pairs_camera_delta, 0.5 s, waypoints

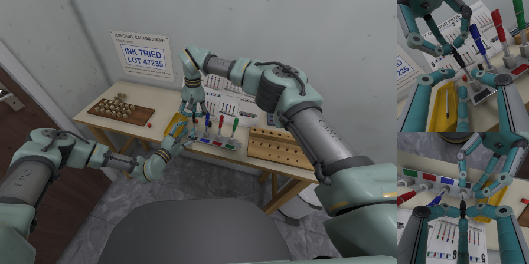R -19 -75 675, 0 66 75, -82 -43 38, 13, tips 0 -14 132, 13 7 132, -12 8 132. L -48 -13 692, 53 -64 56, 85 39 -35, 36, tips 0 26 147, 22 -13 147, -22 -13 147. Base. Camera 593, 0 -66 -75

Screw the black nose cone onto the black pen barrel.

R: position x=+0 y=-4 z=-5 rotation rx=-0.1 ry=-41.8 rz=-47.5 grip=+1 thumb thumb_x=+0 thumb_y=+0 thumb_z=+0 index index_x=+0 index_y=+0 index_z=+0 middle middle_x=+0 middle_y=+0 middle_z=+0 | L: position x=+0 y=+0 z=+0 rotation rx=-0.4 ry=+0.0 rz=+0.1 thumb thumb_x=+0 thumb_y=-1 thumb_z=+0 index index_x=+0 index_y=+0 index_z=+0 middle middle_x=+0 middle_y=+0 middle_z=+0 | base forward=+0 left=+0 turn_left=+0.0
